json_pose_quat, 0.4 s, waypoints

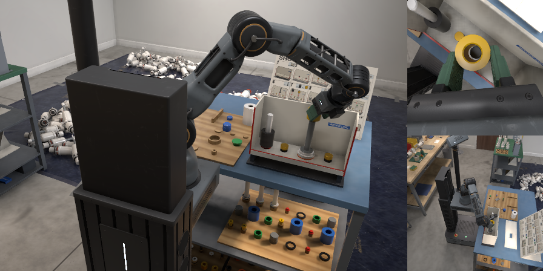R 372 -362 224, 45 43 -79, 68 -73 -1, 42. Base. Camera -730 -365 701, 83 29 -48, 35 -94 3
{"arm": {"position": [0.372, -0.362, 0.224], "rotation": [0.123, -0.880, -0.345, -0.303], "gripper": 0.042}, "base": [0.000, 0.000, 0.000]}

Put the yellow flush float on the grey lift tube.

{"arm": {"position": [0.373, -0.361, 0.158], "rotation": [0.123, -0.880, -0.346, -0.303], "gripper": 0.032}}
